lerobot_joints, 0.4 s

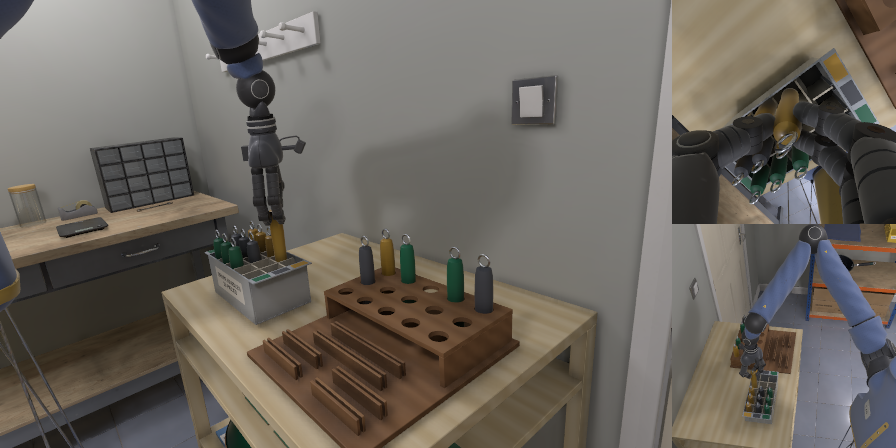R joints -35 132 28 127 -55 16 -63, 614 -360 207, 5 5 -100, -78 -63 -7, 15, tips 0 -18 176, 15 18 178, -15 19 178. Torso joints 709. Base. Camera 67 -1084 432, 68 67 -28, 68 -73 -10
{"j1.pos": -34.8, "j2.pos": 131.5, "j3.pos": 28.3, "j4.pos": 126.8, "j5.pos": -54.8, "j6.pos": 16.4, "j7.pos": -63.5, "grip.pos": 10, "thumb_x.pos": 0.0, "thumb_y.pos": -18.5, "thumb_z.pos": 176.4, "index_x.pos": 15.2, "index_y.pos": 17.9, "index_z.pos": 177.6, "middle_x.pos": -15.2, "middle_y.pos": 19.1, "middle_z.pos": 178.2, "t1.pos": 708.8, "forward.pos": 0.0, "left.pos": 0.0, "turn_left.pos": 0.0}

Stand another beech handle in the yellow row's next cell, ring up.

{"j1.pos": -40.8, "j2.pos": 131.1, "j3.pos": 27.8, "j4.pos": 126.7, "j5.pos": -52.1, "j6.pos": 10.5, "j7.pos": -63.7, "grip.pos": 0, "thumb_x.pos": 0.0, "thumb_y.pos": -2.7, "thumb_z.pos": 169.8, "index_x.pos": 15.2, "index_y.pos": 6.5, "index_z.pos": 173.1, "middle_x.pos": -15.2, "middle_y.pos": 5.8, "middle_z.pos": 173.4, "t1.pos": 709.5, "forward.pos": 0.0, "left.pos": 0.0, "turn_left.pos": 0.0}
